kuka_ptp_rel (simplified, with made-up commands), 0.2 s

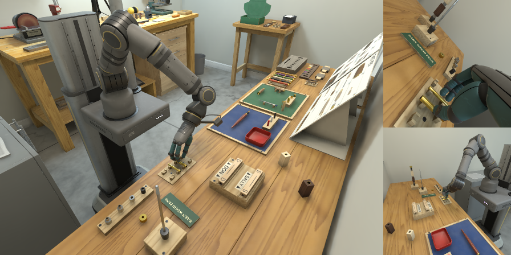R joints 19 35 39 110 112 -82 -35, 448 -45 46, 1 -21 -98, 2 -98 21, 18, tips 13 24 104, 18 55 105, 3 55 105. Torso joints 505. Base. Camera 807 -415 552, -51 61 -60, 77 63 -1

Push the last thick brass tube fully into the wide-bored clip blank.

PTP_REL {A1 -0.33, A2 0.75, A3 -0.36, A4 0.36, A5 -0.80, A6 0.55, A7 0.80}
GRIP(18.0)
